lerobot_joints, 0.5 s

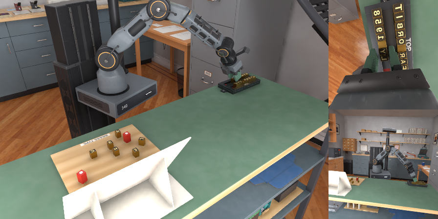R joints -36 42 85 33 33 118, 512 399 908, 14 48 -87, 96 -29 0, 29. Torso joints 469. Base. Camera 975 -764 1442, -53 67 -51, 79 61 -2
{"j1.pos": -36.0, "j2.pos": 41.5, "j3.pos": 85.3, "j4.pos": 33.3, "j5.pos": 33.2, "j6.pos": 117.9, "grip.pos": 31, "t1.pos": 469.1, "forward.pos": 0.0, "left.pos": 0.0, "turn_left.pos": 0.0}

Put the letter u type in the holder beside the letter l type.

{"j1.pos": -34.5, "j2.pos": 35.0, "j3.pos": 89.5, "j4.pos": 31.1, "j5.pos": 34.7, "j6.pos": 121.2, "grip.pos": 27, "t1.pos": 469.2, "forward.pos": 0.1, "left.pos": 0.0, "turn_left.pos": 0.0}
